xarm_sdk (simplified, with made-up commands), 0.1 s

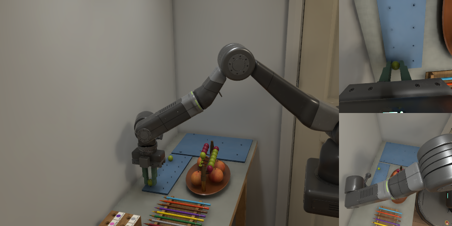R 695 184 33, 0 0 -100, -100 -1 0, 20. Camera 183 1209 703, 36 -87 -34, -93 -37 -5
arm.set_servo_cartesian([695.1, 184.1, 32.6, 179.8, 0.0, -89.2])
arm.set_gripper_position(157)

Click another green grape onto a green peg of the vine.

arm.set_servo_cartesian([694.1, 183.8, 70.6, 179.9, 0.1, -89.2])
arm.set_gripper_position(1)
